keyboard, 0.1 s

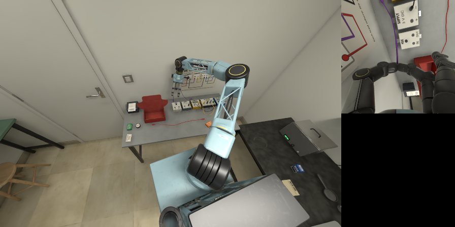R 57 776 901, -11 99 2, -10 1 -99, 0, tips 0 -12 159, 30 95 177, 0 6 161, -30 94 176. Camera 1025, 0 80 60, 100 0 0

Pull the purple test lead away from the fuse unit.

> d1 r21 s2 q1
